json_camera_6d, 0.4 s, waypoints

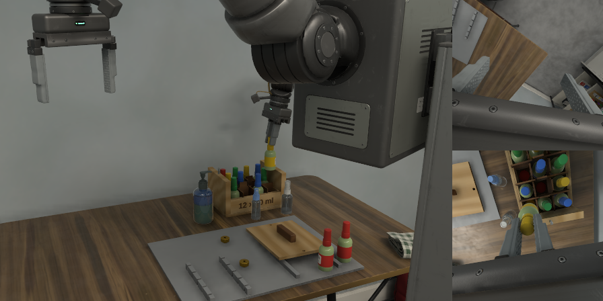R 150 -33 1657, -19 96 21, -41 -27 87, 19. L -242 -99 801, 0 96 29, -69 21 -69, 110. Base. Camera 1441, 0 -96 -29
{"right": {"position": [0.150, -0.033, 1.657], "rotation": [-0.892, -0.084, -0.444, -0.408, -0.270, 0.872], "gripper": 0.019}, "left": {"position": [-0.242, -0.099, 0.801], "rotation": [0.720, 0.206, -0.663, -0.694, 0.210, -0.689], "gripper": 0.110}, "base": [0.000, 0.000, 0.000]}

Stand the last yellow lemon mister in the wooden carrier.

{"right": {"position": [0.152, 0.032, 1.676], "rotation": [-0.890, -0.091, -0.446, -0.408, -0.274, 0.871], "gripper": 0.013}, "left": {"position": [-0.243, -0.099, 0.801], "rotation": [0.720, 0.206, -0.662, -0.694, 0.210, -0.689], "gripper": 0.110}, "base": [0.000, 0.000, 0.000]}
